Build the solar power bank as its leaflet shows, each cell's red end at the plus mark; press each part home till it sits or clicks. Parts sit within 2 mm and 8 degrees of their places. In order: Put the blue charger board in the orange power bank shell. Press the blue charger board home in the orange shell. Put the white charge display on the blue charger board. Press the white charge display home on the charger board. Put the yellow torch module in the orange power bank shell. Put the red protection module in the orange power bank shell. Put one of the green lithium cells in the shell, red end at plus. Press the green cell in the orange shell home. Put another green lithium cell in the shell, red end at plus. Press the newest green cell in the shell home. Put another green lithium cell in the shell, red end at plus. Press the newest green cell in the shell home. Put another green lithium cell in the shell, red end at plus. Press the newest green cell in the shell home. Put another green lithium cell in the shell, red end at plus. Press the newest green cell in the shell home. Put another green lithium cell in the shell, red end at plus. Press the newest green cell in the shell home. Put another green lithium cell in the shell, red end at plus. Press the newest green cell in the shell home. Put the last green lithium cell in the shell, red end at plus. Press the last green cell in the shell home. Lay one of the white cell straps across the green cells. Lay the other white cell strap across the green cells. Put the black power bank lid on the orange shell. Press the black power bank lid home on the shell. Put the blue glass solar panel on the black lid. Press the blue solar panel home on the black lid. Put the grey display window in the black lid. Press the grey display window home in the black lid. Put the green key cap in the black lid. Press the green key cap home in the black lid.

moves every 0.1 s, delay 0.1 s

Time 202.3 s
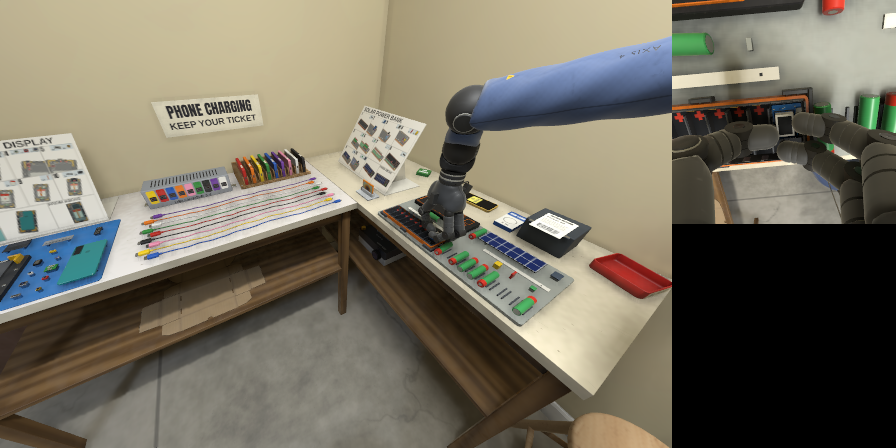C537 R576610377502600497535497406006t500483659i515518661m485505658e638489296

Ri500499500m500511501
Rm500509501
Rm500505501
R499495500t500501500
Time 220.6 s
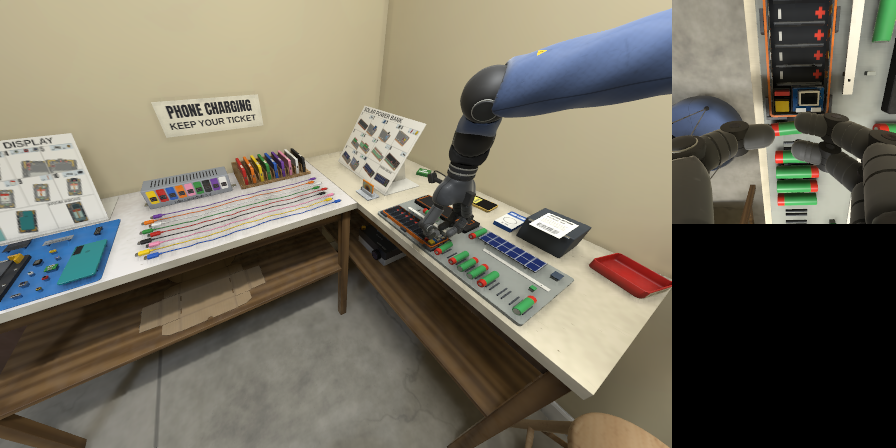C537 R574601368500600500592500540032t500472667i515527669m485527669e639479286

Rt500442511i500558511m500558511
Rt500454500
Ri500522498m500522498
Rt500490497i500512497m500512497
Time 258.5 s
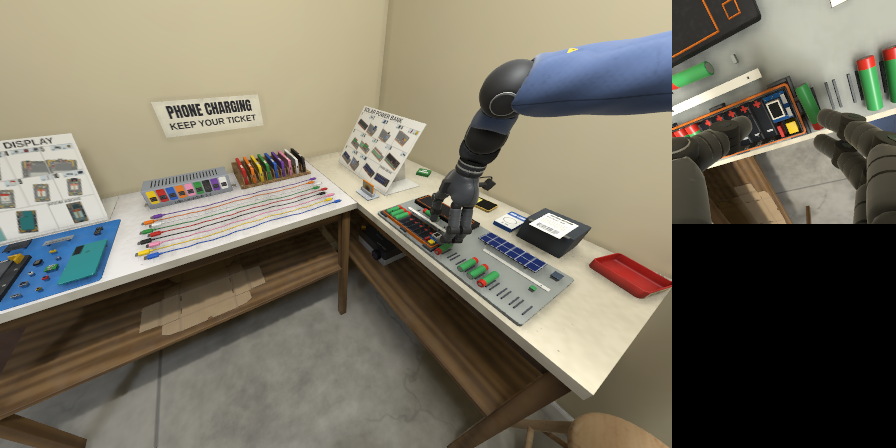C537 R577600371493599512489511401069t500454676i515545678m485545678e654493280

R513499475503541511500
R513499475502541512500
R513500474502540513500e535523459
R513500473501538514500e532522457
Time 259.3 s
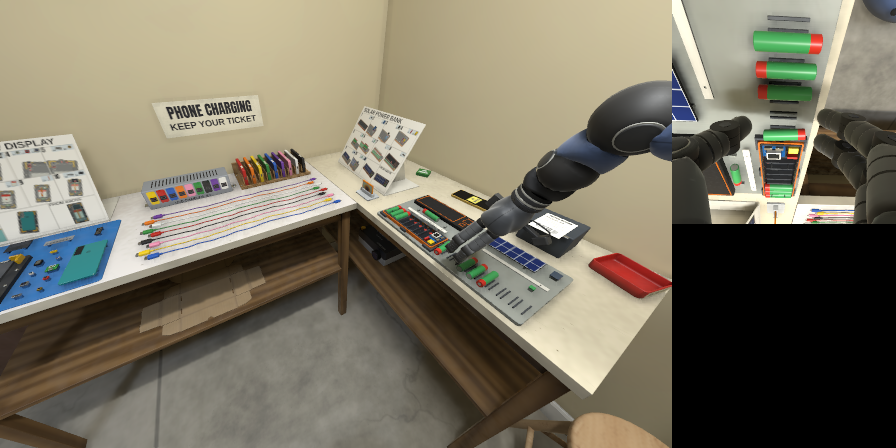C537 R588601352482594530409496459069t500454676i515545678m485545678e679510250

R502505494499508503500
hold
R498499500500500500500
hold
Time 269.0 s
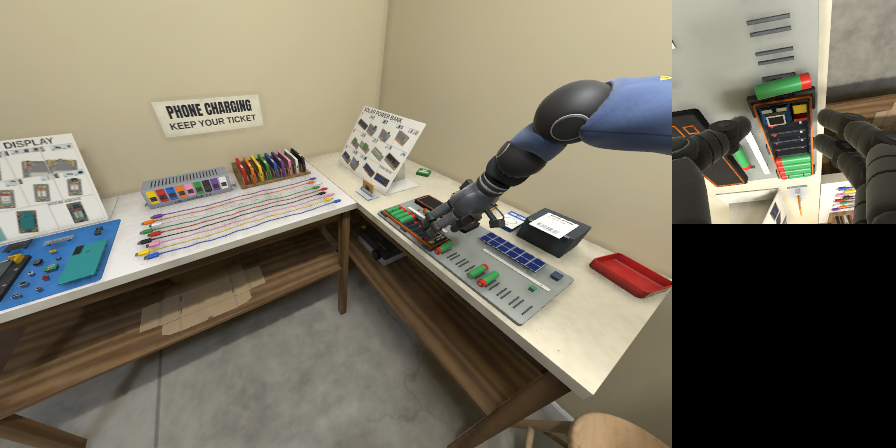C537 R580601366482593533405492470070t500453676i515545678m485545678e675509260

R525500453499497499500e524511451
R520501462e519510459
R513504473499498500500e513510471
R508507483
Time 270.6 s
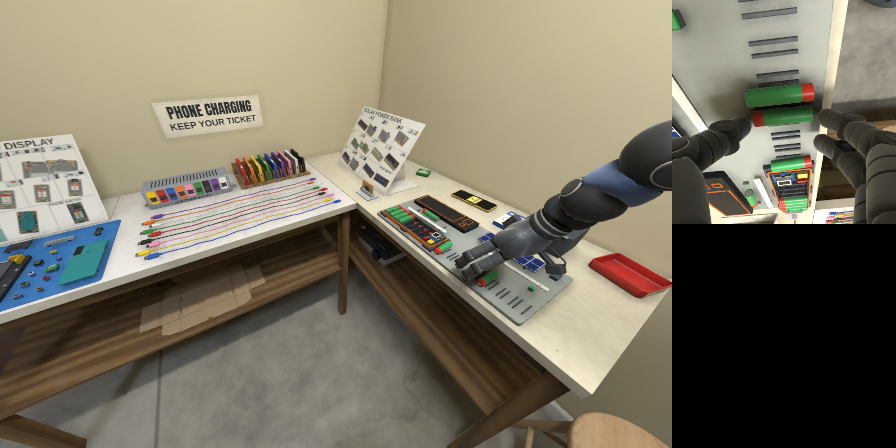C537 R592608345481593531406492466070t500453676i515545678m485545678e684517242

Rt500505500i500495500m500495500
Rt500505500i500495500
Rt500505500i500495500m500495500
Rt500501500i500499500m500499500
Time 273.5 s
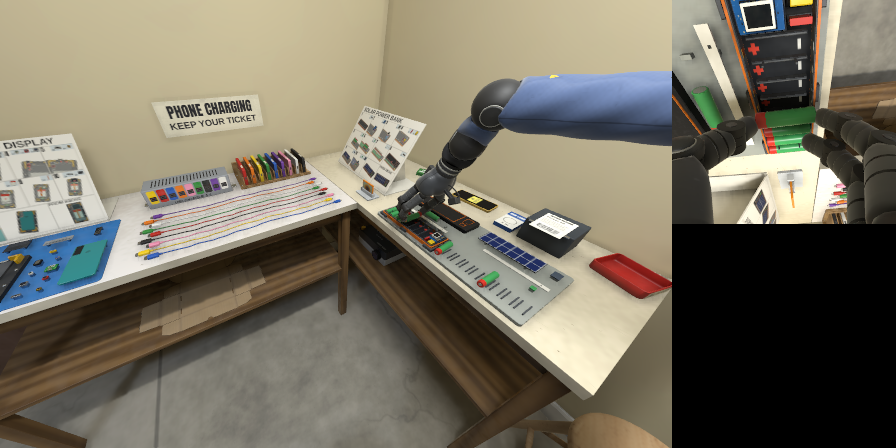C537 R564602398481593532406492466054t500460677i515542678m485531677e654509291

R499506500
R499507500
R499506499
R499504499
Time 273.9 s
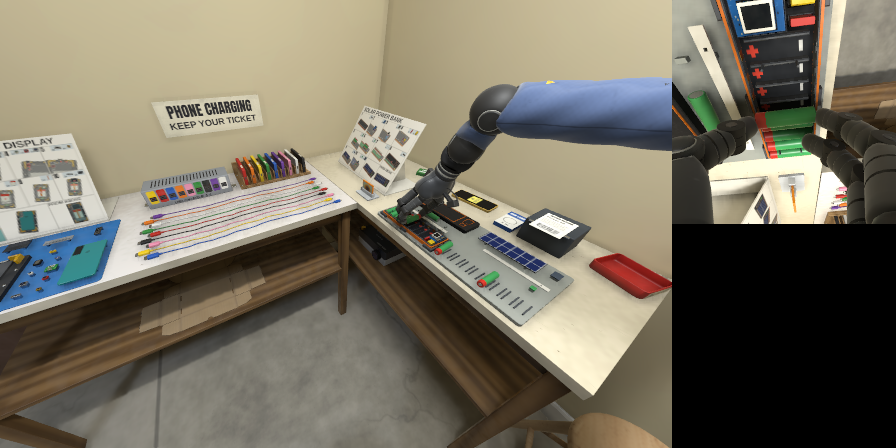C537 R564606398481593532406492467054t500460677i515542678m485531677e654511292

R499501500
R499500500t500506499i500491499
Rt500502500i500497500
Rt500499500i500501500m500501500
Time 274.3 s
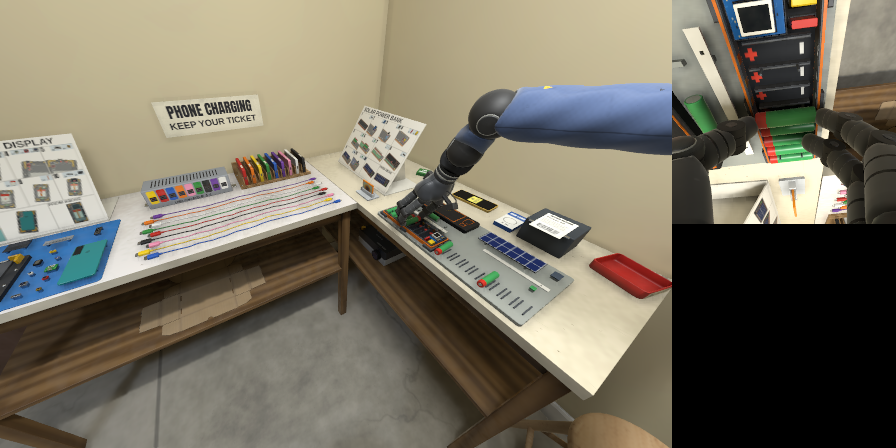C537 R564607398481593532406492467054t500461677i515542679m485531677e654511292

Rt500497500i500502500m500503500
Rt500496500i500503500m500504500
Rt500495500i500504500m500505500
Rt500495500i500505500m500511501
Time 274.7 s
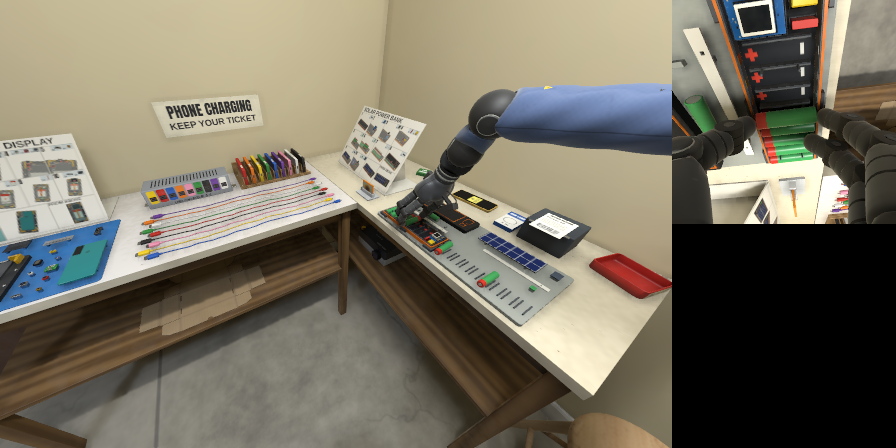C537 R564607398481593532406492467061t500457677i515545679m485535677e654511292

Ri500502500
Ri500499500
Ri500497500
Rm500502500
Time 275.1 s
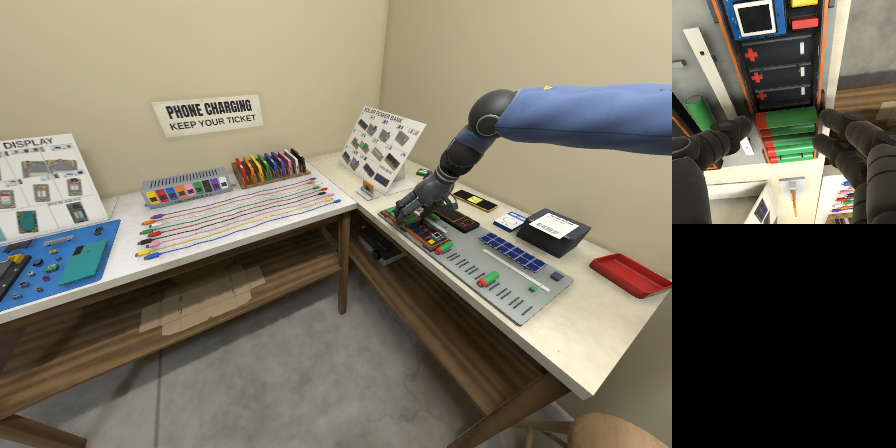C537 R564607398481593532406492467069t500453677i515546679m485544678e654511292

R499493499
R498487499t500504500i500496500m500495500e499493497
R498483500t500512500i500488500m500488500e498491497
R498484500t500512500i500487500m500488500e499493498
R499488500499501501500t500512500i500487500m500487500
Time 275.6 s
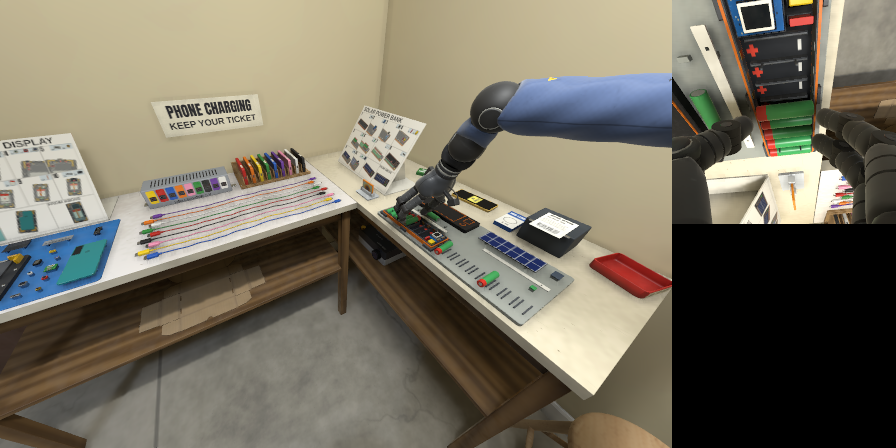C537 R564602398481593532406492467056t500460677i515539679m485538678e653507291

R499494499499502501500t500505499i500496499m500497499
R499498499500502500500t500505499i500496499m500496499
R498498499500502500500t500504500i500495500m500496500
R498498499500503500500t500504500i500495500
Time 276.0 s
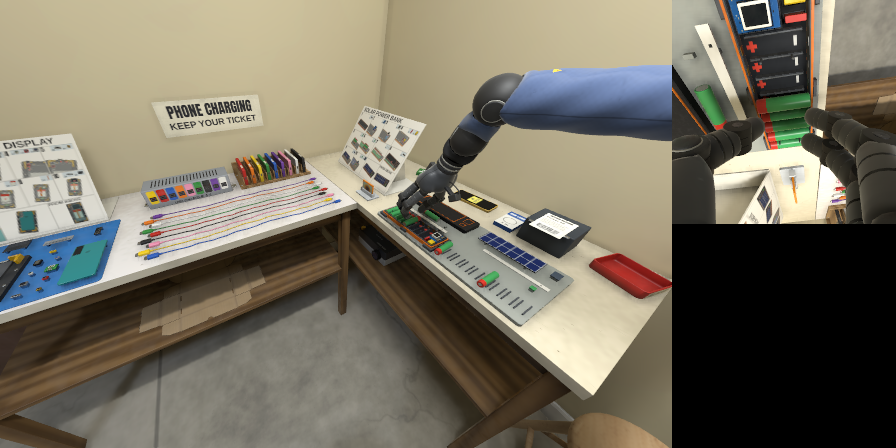C537 R564600398481593532405491469040t500468676i515531678m485530678e653507291

R498499499500503500500t500504500i500495500m500496500
R498500499500503500500i500497499
Rt500507498i500494498m500495498
R499500499500502500500t500501500i500498500m500498500
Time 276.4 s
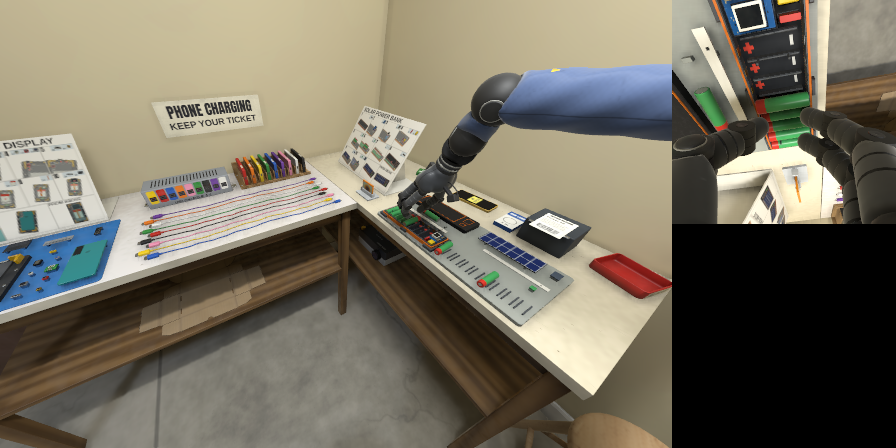C537 R564600397482593532404491473031t500473676i515526678m485526678e653507291

R499501499500503500500t500505499i500496499m500496499
R498502500t500500501i500500501m500500501
R498503500t500498501i500502501m500501501
R499504500
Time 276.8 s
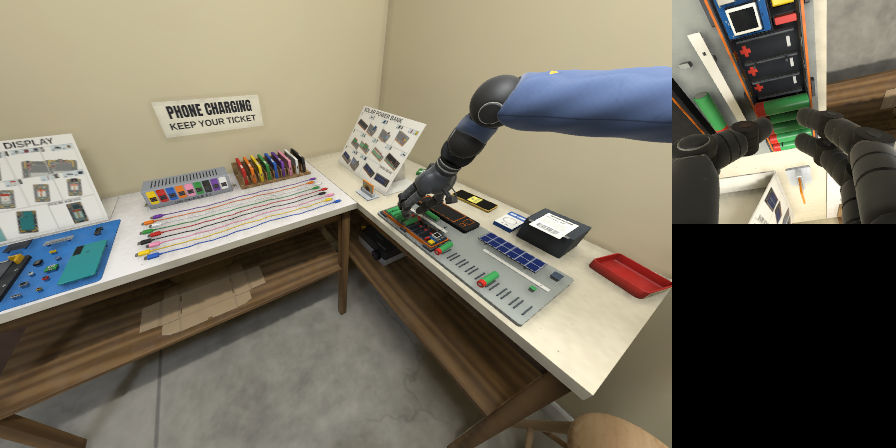C537 R564601398483593533403490476024t500477676i515523677m485523677e653508292

R499504499
R499504499
R499504499
R499506500
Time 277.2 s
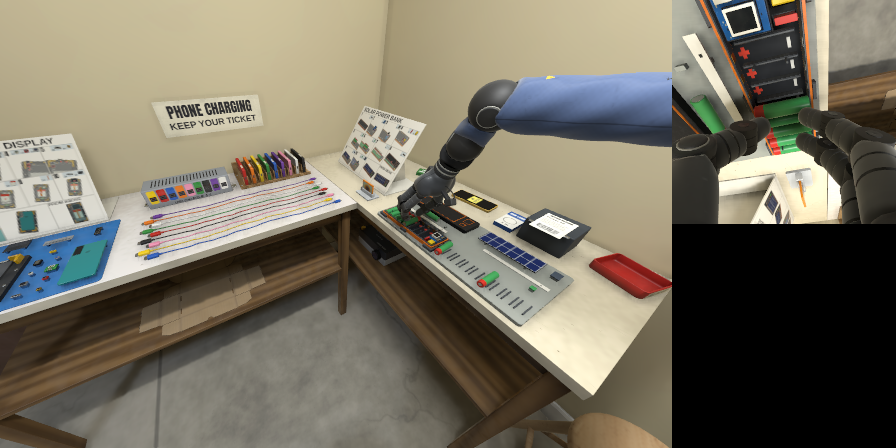C537 R564603397483593533403491476028t500474677i515525678m485524678e653509292

R499508500
R499509500
R499508500
hold
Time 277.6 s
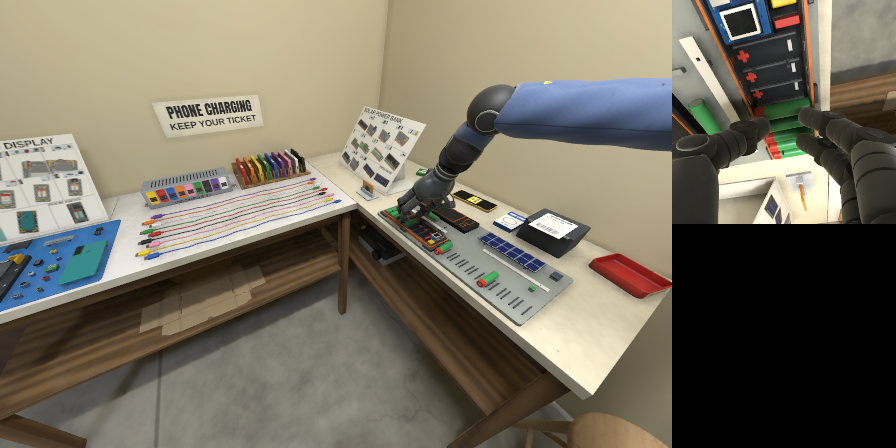C537 R564605398483593533403490476028t500474676i515525678m485524678e654510293

hold
hold
R501497496t500490501i500510501m500509500
R504489490499499500500t500478500i500521500m500518500e504493491
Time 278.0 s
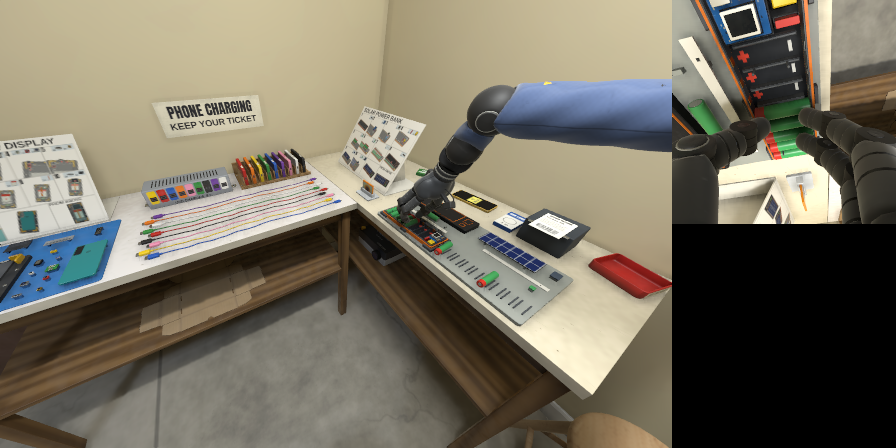C537 R564605397483593532403490476031t500472677i515526678m485526678e654510292

R512486474498499499500t500478500i500524500m500519500e512490480
R521489458497498497500t500487500i500514500e520491471
R527494447495498496500t500497500i500504500e524494466
R530498443493497496500e524494464
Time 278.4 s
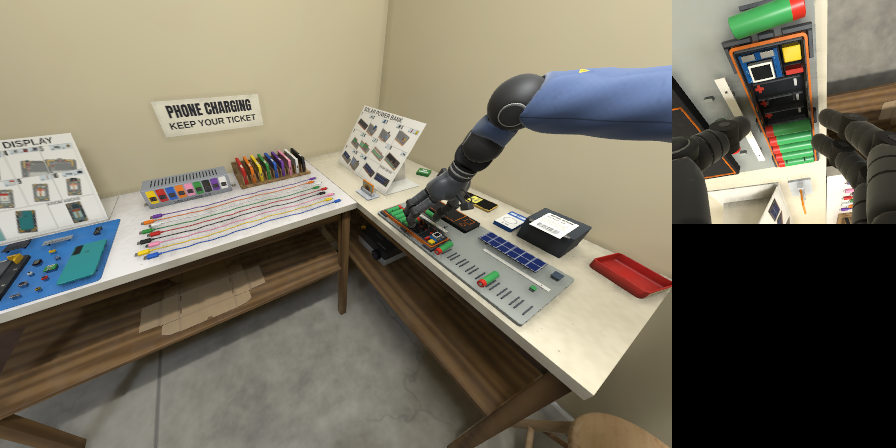C537 R572601382485595528404492474070t500452677i515547678m485544678e661506281

R531499442493497496500e522495463
R530499442492496495500m500501500e522495463
R530499443492497495500e519497465
R528499446492497496500e517496465
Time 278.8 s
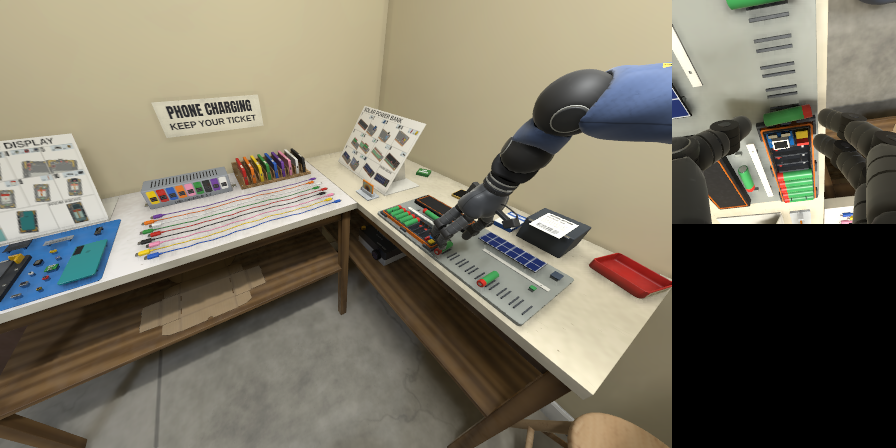C537 R585601358489598519405495470069t500453677i515546678m485545678e670503265

R524500453494498497500e511487465
R520501461495498497500e507485469
R514504472496498498500e506494479
R508508482497499498500
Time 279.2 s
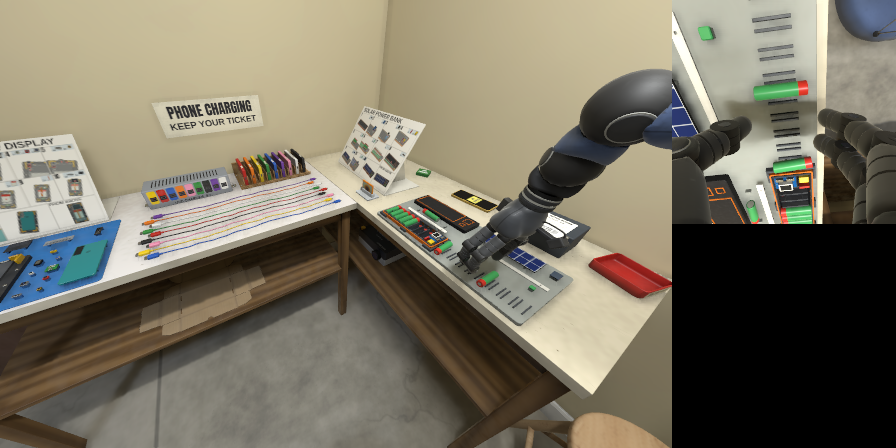C537 R594602341492599513406496467069t500453677i515546678m485545678e674499252

R504506492498500499500
hold
hold
hold
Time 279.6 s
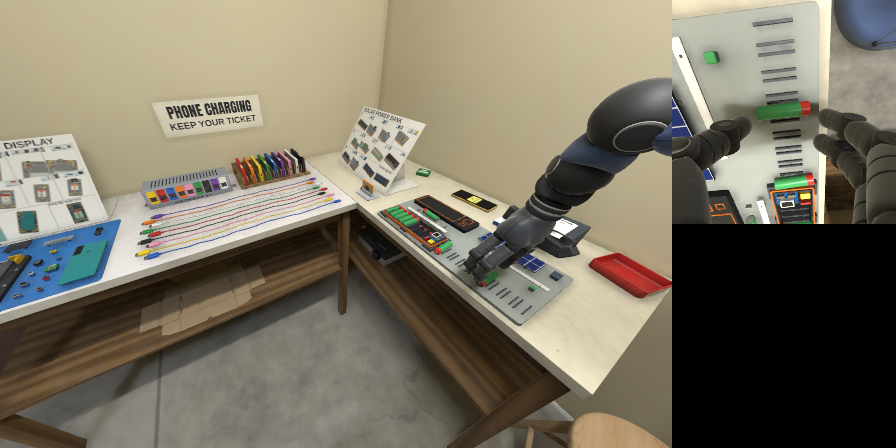C537 R595604339492599511405496468069t500453677i515546678m485545678e674500251

hold
R499503499
R499507499
R499509500
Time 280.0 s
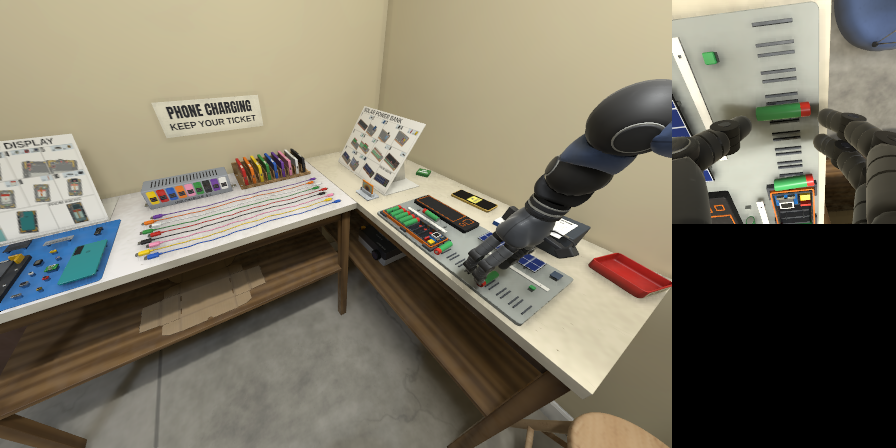C537 R595605339492599511405496468069t500453677i515546678m485545678e674501252

R499508500
R499506499
R499504499
hold
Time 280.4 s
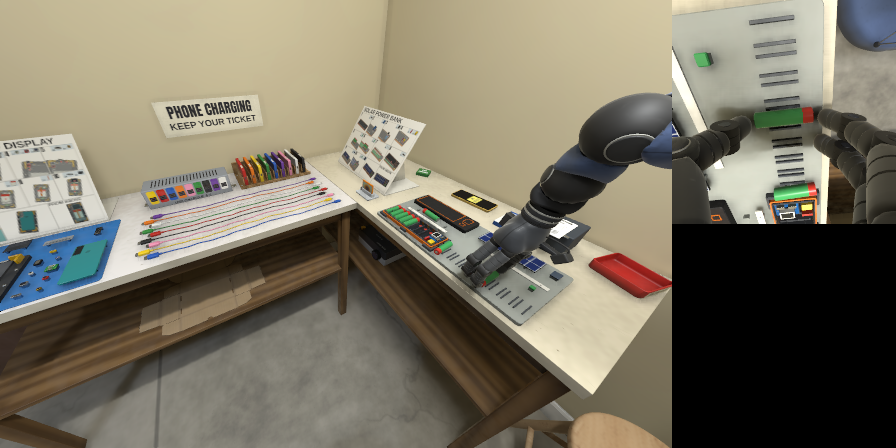C537 R595608339492599511405496468069t500453677i515546678m485545678e675502253

R498501500t500504500i500496500m500496500
Rt500505500i500495500m500495500
R499499499t500505500i500495500m500495500
Rt500505500i500495500m500495500
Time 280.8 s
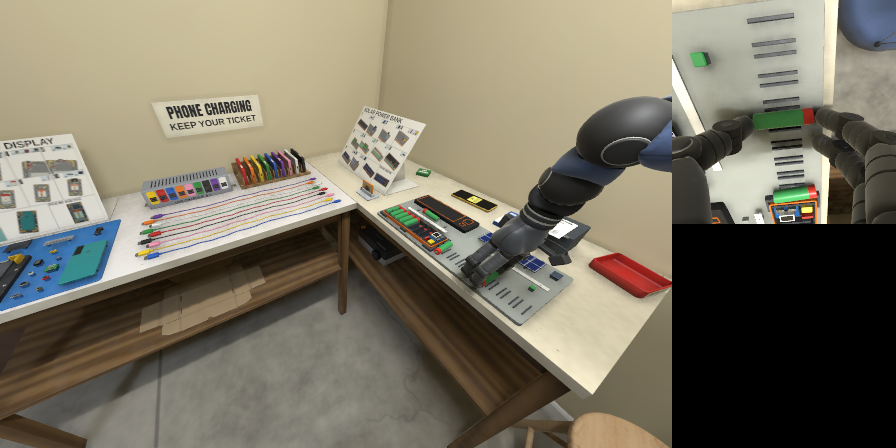C537 R595609339492599511405496468062t500457677i515542678m485541678e675503253

Rt500501500i500499500m500499500
Rt500505499i500496499m500497499
Rt500509498i500493499m500494499
Rt500512497i500490498m500492498
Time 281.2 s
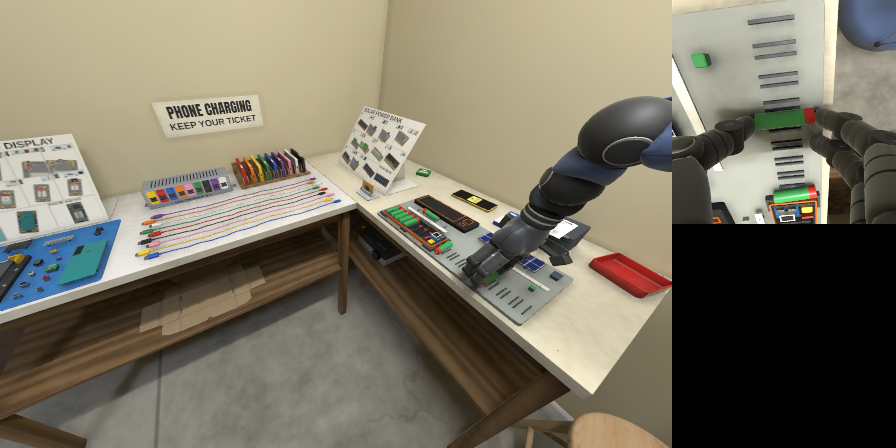C537 R595609339492599511405496468058t500459677i515542678m485537678e675503253

R498497500500499500500
R497489502500496499500t500512498i500486498m500494499
R496481505500491498500
R491480513500480497500e487484512
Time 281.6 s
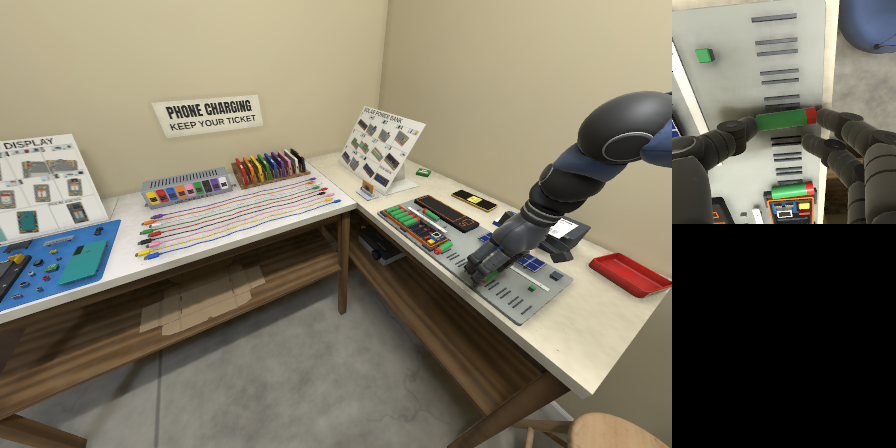C537 R594605340493599511408497462052t500462676i515543678m485530676e674500253

R487484521500469495500t500510498i500484497e481482522
R484490525499462494500t500509498i500487498e477483530
R484494525499459494500t500507498i500488498m500501500e476486531
R484497524499457495500t500507499m500502501e477488530
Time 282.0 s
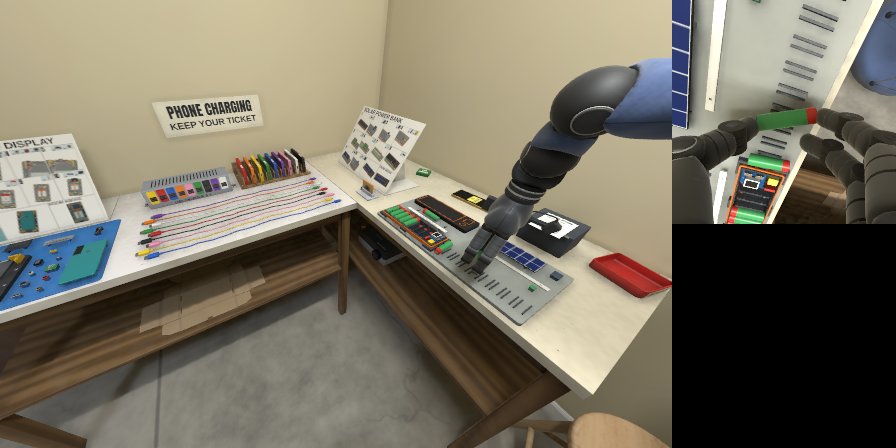C537 R589601349495600506439502421051t500462676i515543678m485529676e664493265

R485499523499457496500t500506499e477489528
R486499522499457496500t500507499i500486498e476490527
R486499521499457496500e475489525
R487498520498457496500e474489524
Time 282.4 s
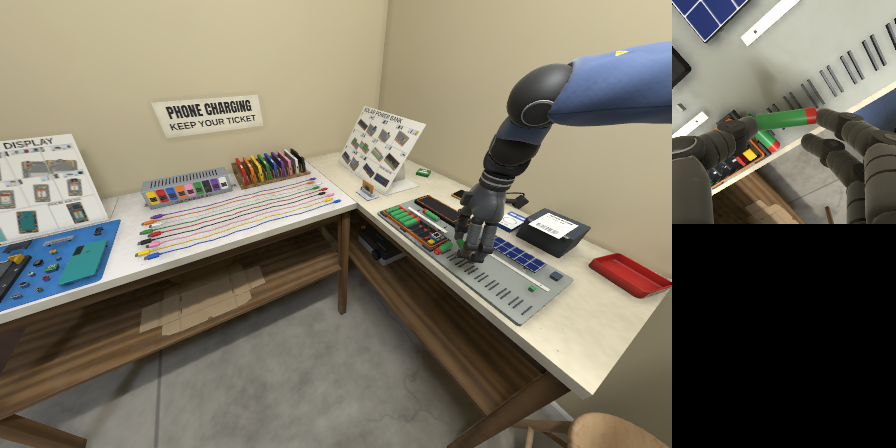C537 R584601359498600502497502400053t500461676i515542678m485530677e654487276

R487498521498457497500e473489524
R487499521497457498500e473490523
R487499520497457498500e471490523
R486498521497457499500i500488498e469490522
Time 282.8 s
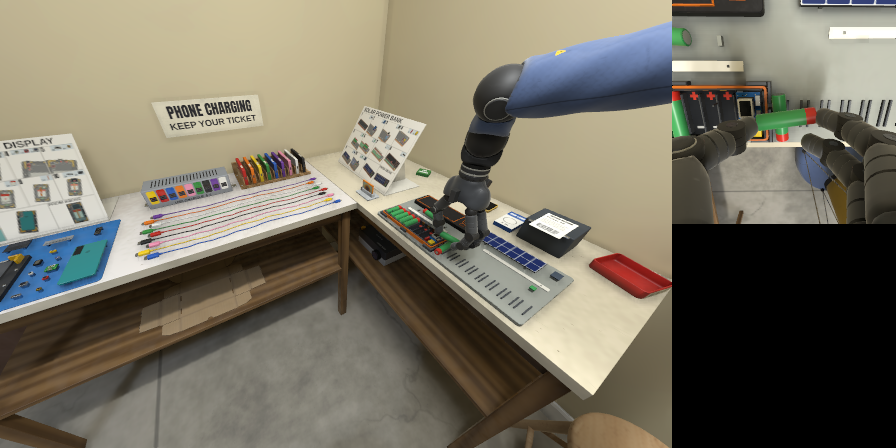C537 R579601368502600497556497418053t500461676i515542678m485530677e641482287

R486498521497457499500e468490522
R486498522496457500500e466490522
R486499523496457500500e464491522
R485499524495458501500e462492522
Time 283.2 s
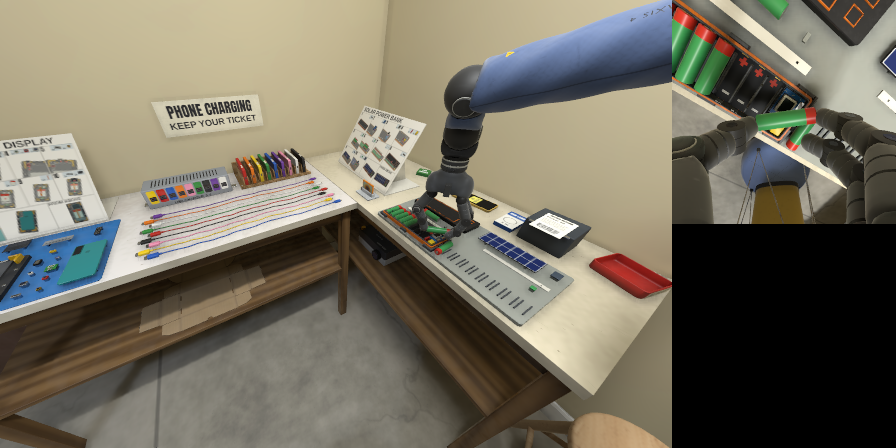C537 R574601377504600493594493467053t500461676i515542678m485530677e627477296

R484499523495460501500e461493522
R485499522496465501500e463494520
R487499520497470501500
R490501516498477501500
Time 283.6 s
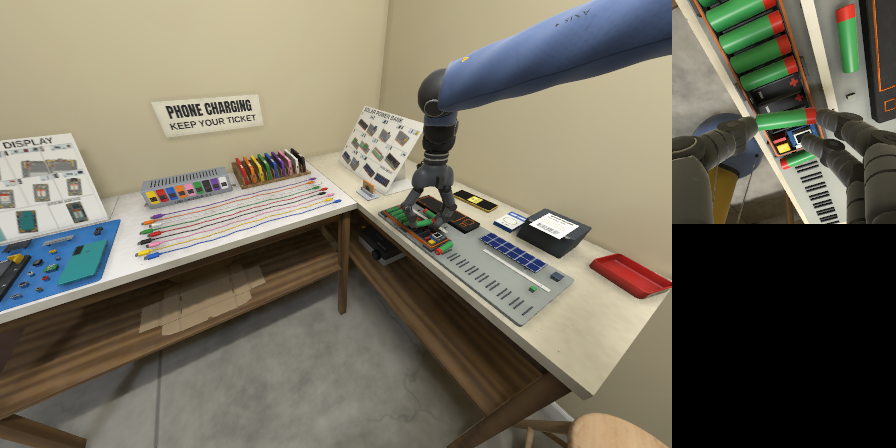C537 R569601387507599489598495518053t500461676i515542678m485530677e611474304

R493502511498484501500
R496502506
R497500501500498500500
hold
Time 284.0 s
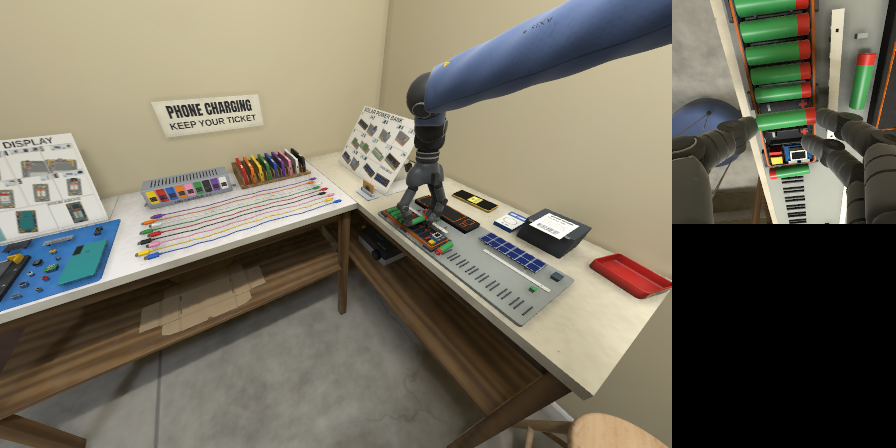C537 R567603390508599488595497532053t500461676i515542678m485530677e606474306

R499498499501500500500
hold
hold
R498504500501501499500
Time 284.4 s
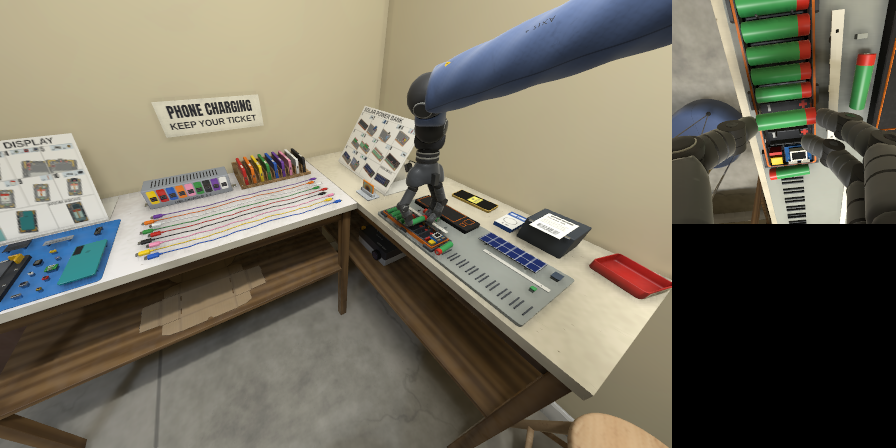C537 R567603390508599489595496533053t500461676i515542678m485530677e607474306

R498508500501501498500
R498508499501501498500
R499504499
R499502499
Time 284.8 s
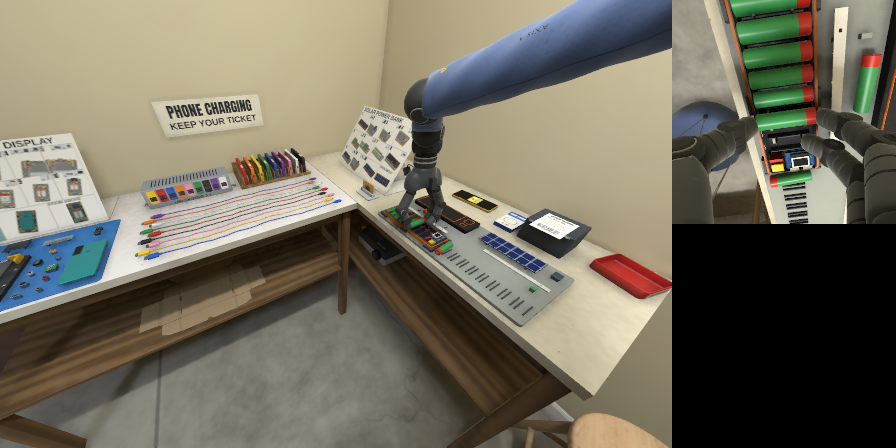C537 R567606390510599490595494531053t500461676i515542678m485530677e607475307

R499501500t500505499i500491499
Rt500502500i500497500
Rt500499500i500501500m500501500
Rt500498500i500502500m500503500
Rt500497500i500503500m500504500
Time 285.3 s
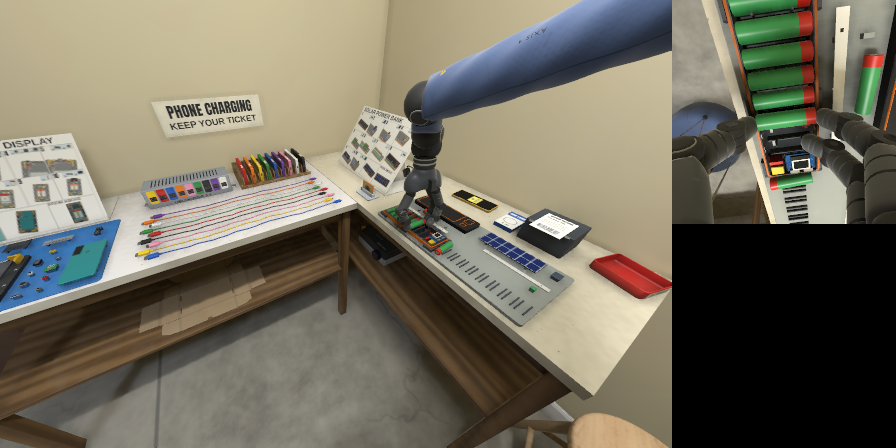C537 R567607390509599490595494531055t500460677i515544679m485531677e607476307

Rt500496500i500504500m500505500
Rt500495500i500505500m500511501
Ri500502500m500510501
Ri500498500m500508501
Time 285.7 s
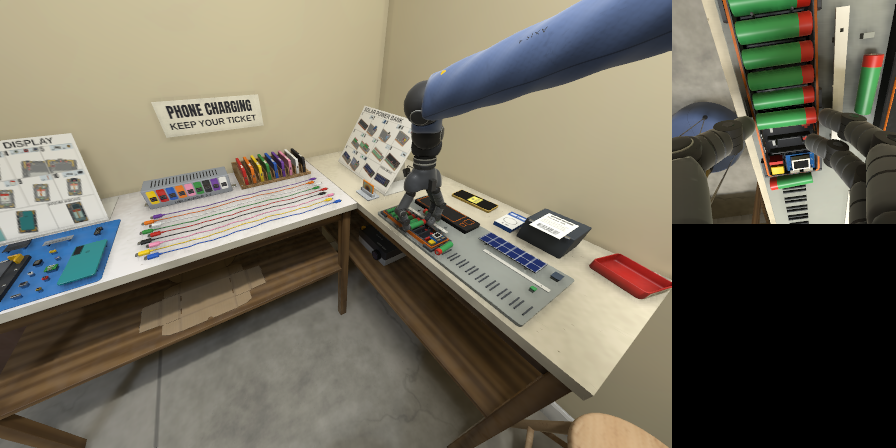C537 R567606390509599490595494531065t500455677i515548679m485539678e607476307

Rm500504500
R499498499
R499493499i500499499
R499487499t500504500i500496499m500496500
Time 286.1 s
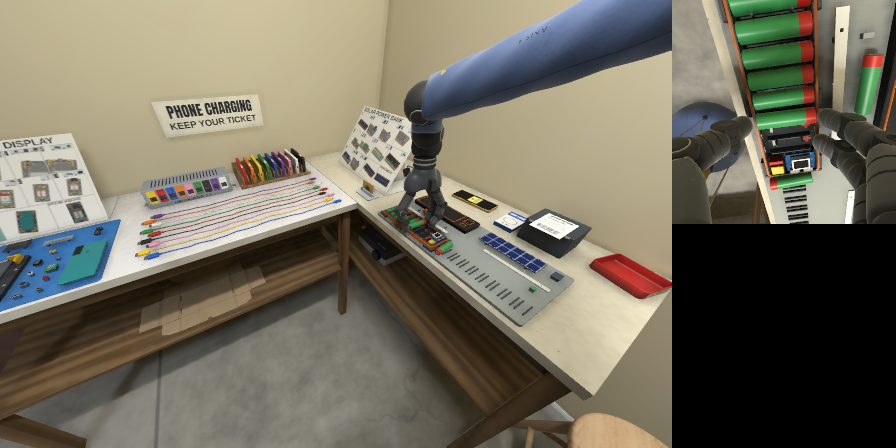C537 R567606390509599490595494531069t500454677i515546679m485544678e607475307

R499484500t500512500i500488500m500488500
R499485500t500512500i500488500m500488500
R499490500498501499500t500512500i500488500m500488500
R499494500497502499500t500511500i500488500m500489500
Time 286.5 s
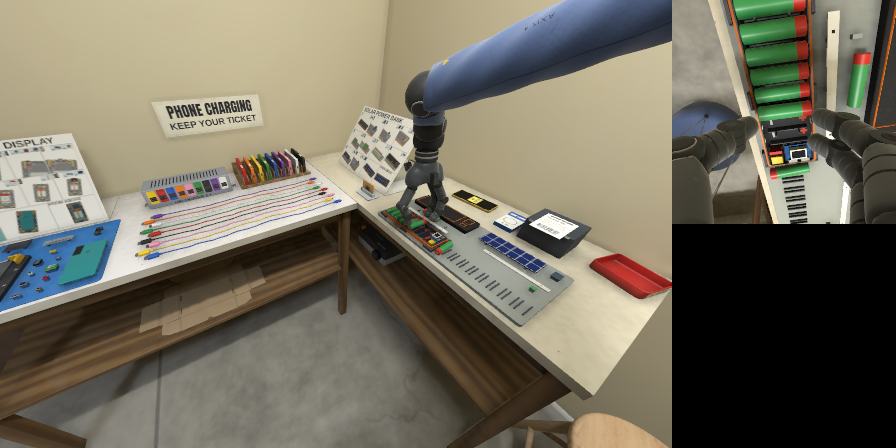C537 R567601390509599490595494531048t500464677i515535678m485534678e605473306

R498497500497502499500t500504499i500497499m500497499
R499498500497502498500t500503500i500498500m500497500
R499499500497502498500t500502500i500499500m500498500
R499499501497503498500t500507498i500494499m500495499
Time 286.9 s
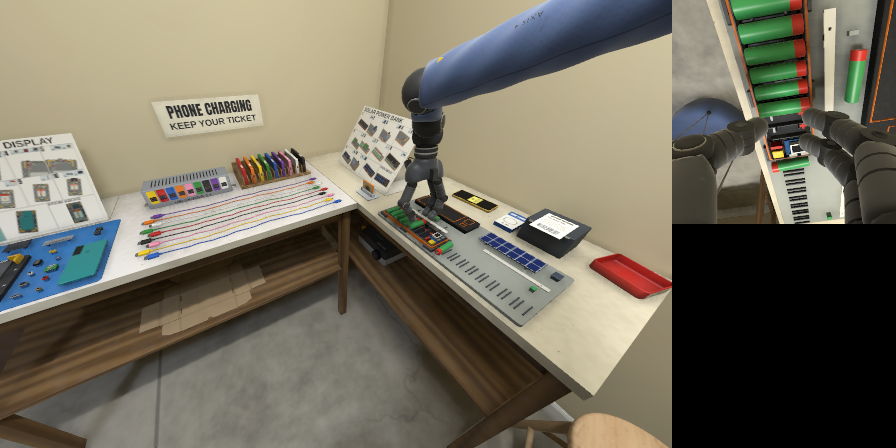C537 R567600390511598485596494528035t500471676i515529678m485528678e601473308

R499500501497503499500t500501500i500499500m500499500
R499500500496502499500t500505499i500496499m500496499
R500501500496502498500t500498501i500499501m500500501
R499501500497502498500t500502500i500498500m500498500
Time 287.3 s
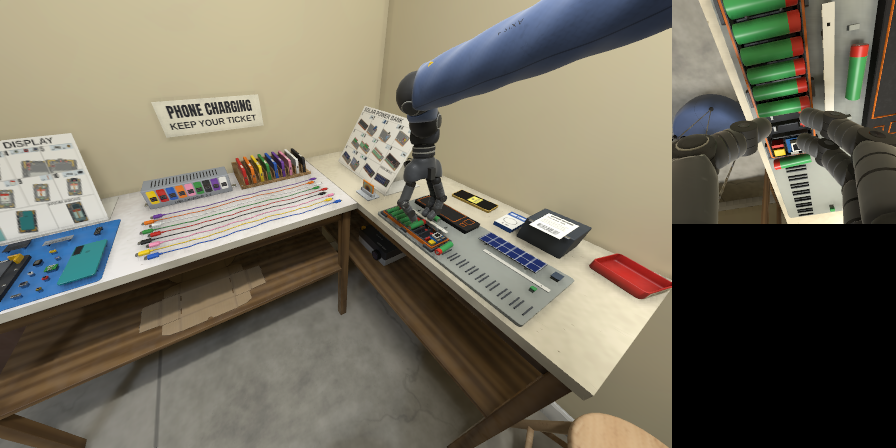C537 R567600390512597479597494525027t500476676i515526677m485525677e596474311

R498502500t500498501i500500501m500501501
R500502500
R500503500500501500500
R499504499t500499500
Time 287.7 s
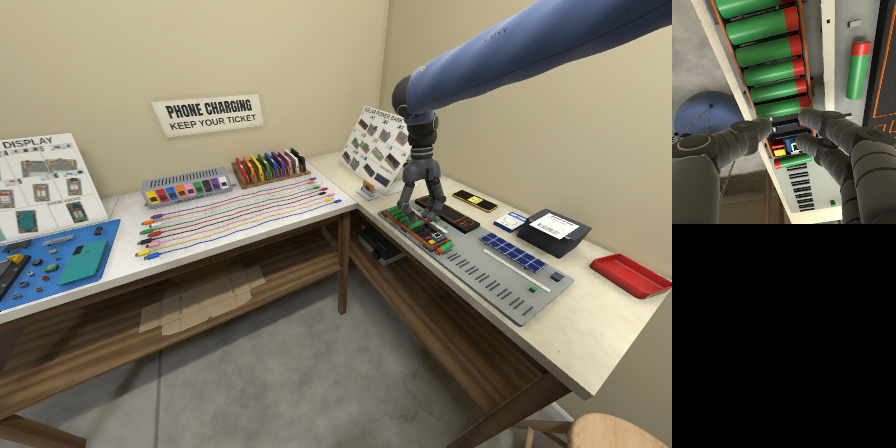C537 R567601390513597477597493524028t500475677i515525678m485525678e595475312

R498505499
R499505499
R499505500
R499507499
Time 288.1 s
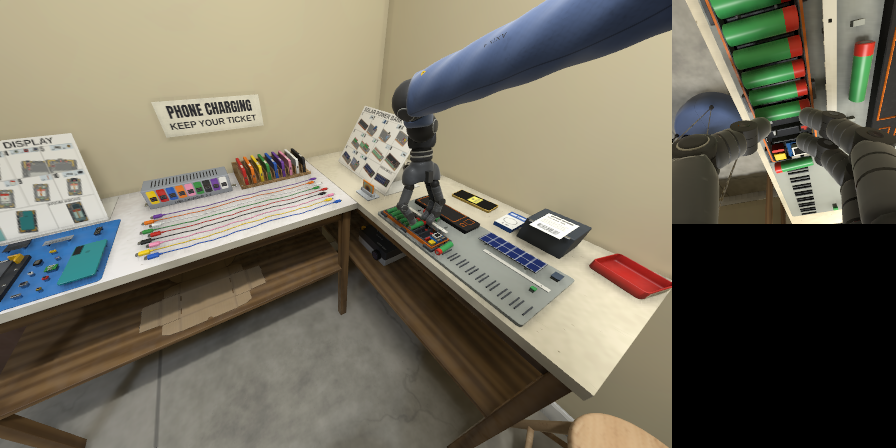C537 R567603391512597477597493523028t500474676i515525678m485525678e596477313

R499508499
R499508499
Rt500499501
hold
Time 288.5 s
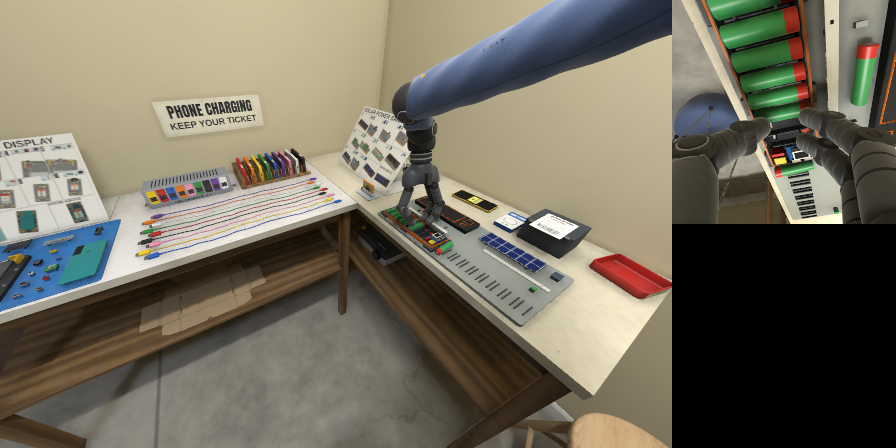C537 R567605391512597478597493523028t500474676i515525678m485525678e596478314

Ri500499500
hold
R500504498t500494501i500504500m500504500
R501495495499499499500t500483501i500514500m500513500
R505486488499498499500t500473500i500525500m500520500
R512484471497494498500t500476500i500520500
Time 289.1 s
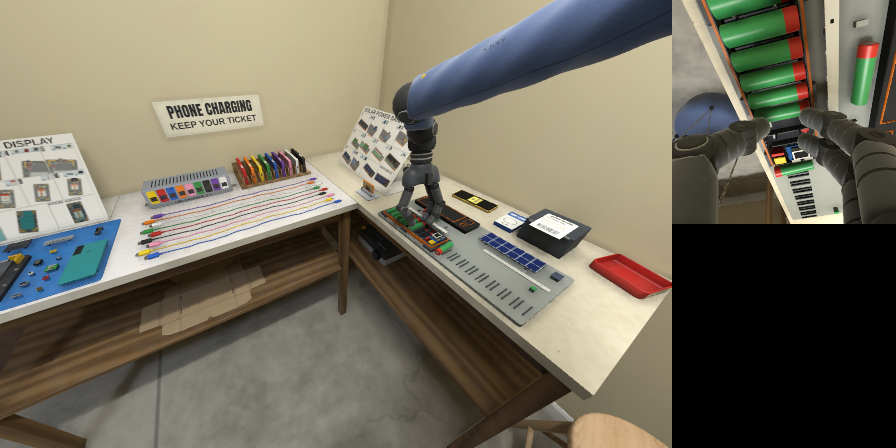C537 R568604390512596477597493524044t500465677i515532678m485532679e597475311

R520489456494490497500t500491499i500510500
R523496452493489497500t500501500i500501500
R521500458493491497500t500505500
R515504469495493498500
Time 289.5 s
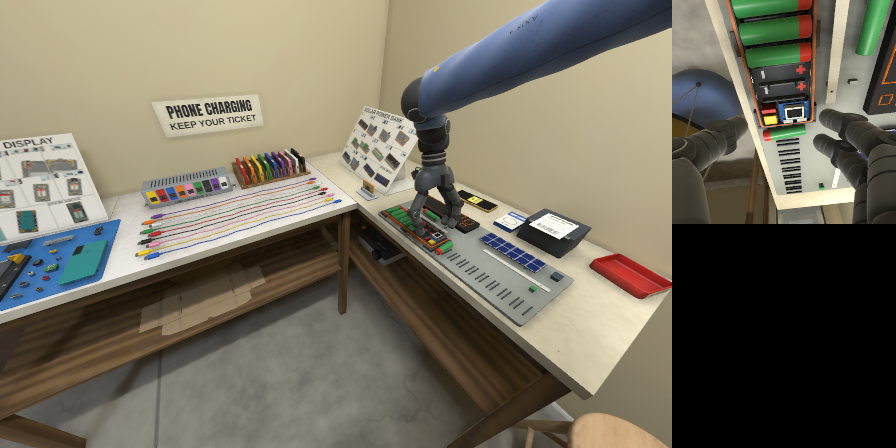C537 R576600373519594472593492537072t500451677i515546678m485545678e601468304

R509506479496496499500i500499500
R504504489498498499500
R501501496
R499499499
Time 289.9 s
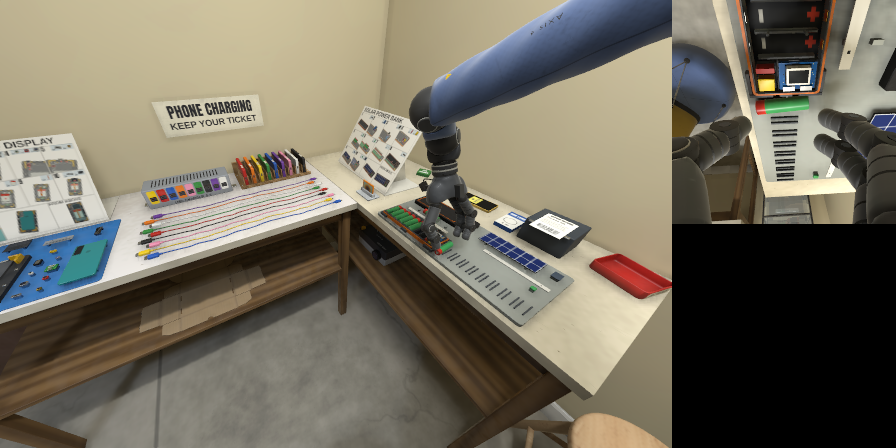C537 R580602365522593470590493542070t500453677i515546678m485545678e603467302

hold
R499500499
R499505499
R499510499
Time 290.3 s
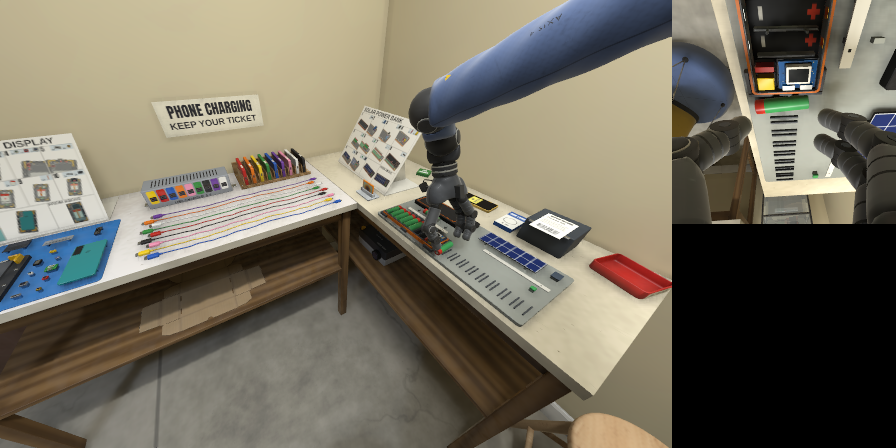C537 R580603365522593470590492542070t500453677i515546678m485545678e603468303

R499512499
R499509499
R498506499
R498503499
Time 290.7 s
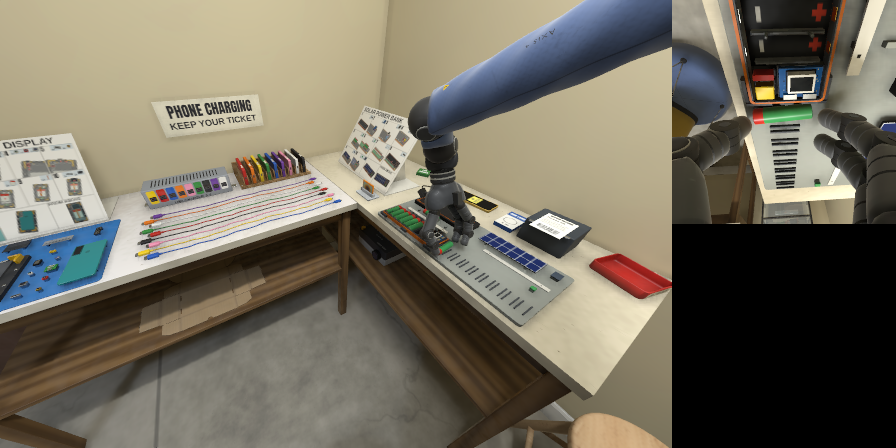C537 R580608365522593469590492542070t500453677i515546678m485545678e604470304

R499502500
R499501500t500504500i500496500m500496500
Rt500505500i500495500m500495500e496502503
R499499499499500500500t500505500i500495500m500495500
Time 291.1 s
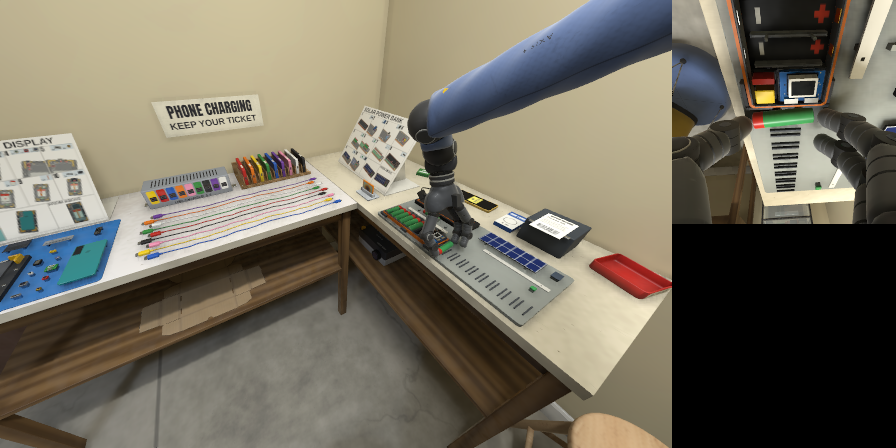C537 R580609365522593469590492542065t500456677i515543678m485543678e604471305

Rt500505500i500495500m500495500
Rt500501500i500499500m500499500
Rt500504499i500497499m500497499
Rt500509498i500493499m500494499
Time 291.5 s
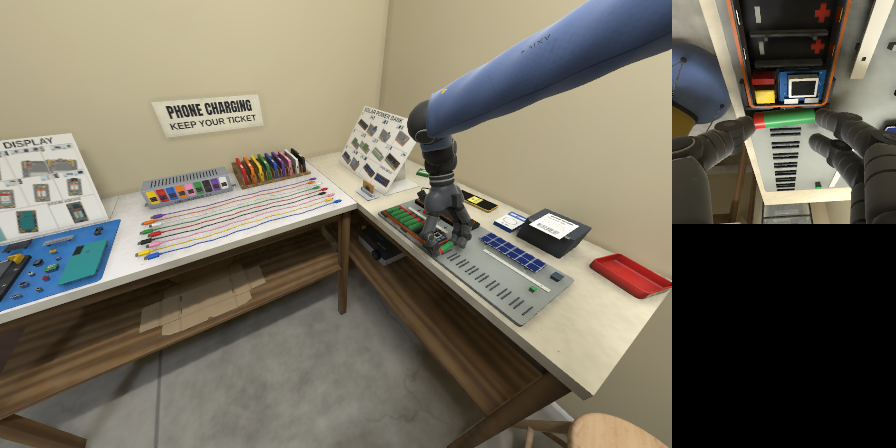C537 R580609365522592469590493542060t500458677i515542678m485539678e603471305

Rt500512497i500490498m500492498
R498497500t500511498
R498487500t500512498i500487498m500494499
R498477501501502500500i500486498
